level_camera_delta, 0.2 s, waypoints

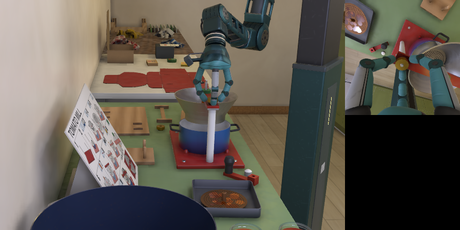R 129 380 1407, 0 100 0, 1 0 100, 37, tips 0 -27 152, 23 13 152, -23 13 152. Base. Camera 1356, 1 30 96, 100 -2 0

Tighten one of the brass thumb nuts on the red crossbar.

R499500499500399499504t500499501i502501500m497501500 B500500500
